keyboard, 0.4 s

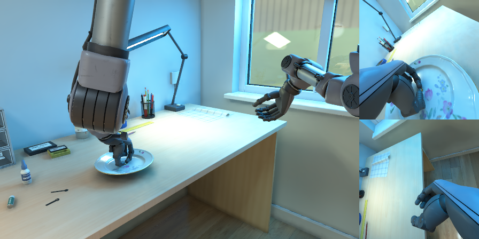R 298 252 977, -89 40 21, 45 75 49, 27, tips 15 26 124, 22 68 126, 5 68 125, -13 68 122, -33 69 110. L -205 412 837, 0 100 1, -29 1 -96, 0, tips 16 -34 109, 21 -54 110, 5 -43 64, -12 -42 56, -27 -39 52. Base. Camera 430, -1 29 96, 100 2 0

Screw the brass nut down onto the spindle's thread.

L> r3 z2 thumb 0 5 1 index 1 -6 2 middle 0 0 1 ring 0 0 1 little 0 0 1
